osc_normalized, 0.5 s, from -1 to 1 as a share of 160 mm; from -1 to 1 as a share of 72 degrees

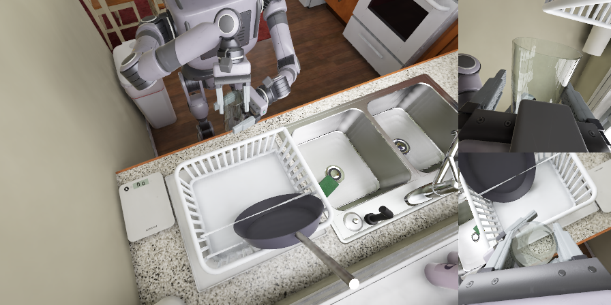R 520 -137 1197, 53 -18 -83, -34 -94 -1, 61. L 514 -158 1153, 16 -99 2, 99 16 0, 94. Camera 858 -296 1711, -38 16 -91, 42 91 -2

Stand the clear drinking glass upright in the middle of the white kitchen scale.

[0.001, 0.000, -0.002, 0.000, 0.000, 0.000, -0.09, 0.003, 0.004, 0.000, 0.000, 0.000, 0.000, -0.26]
